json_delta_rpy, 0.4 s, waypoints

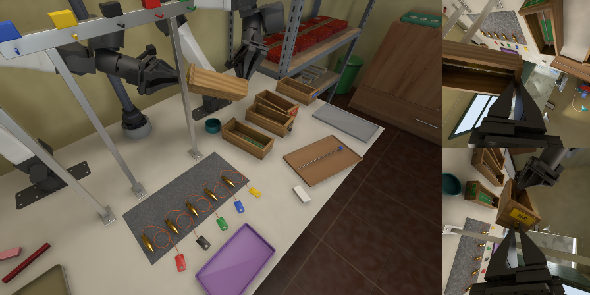R 175 133 1023, 66 68 -32, 10 34 94, 10. L 254 290 974, 60 -58 -56, 47 82 -33, 7. Camera 650 -97 1301, -54 41 -74, 62 78 -2

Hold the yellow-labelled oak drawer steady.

{"right": {"position": {"x": -2.0, "y": -4.3, "z": 2.1}, "rotation": {"roll": -0.1, "pitch": -0.1, "yaw": -0.2}, "grip": 0.35}, "left": {"position": {"x": 0.4, "y": 0.2, "z": 0.1}, "grip": 0.00}}
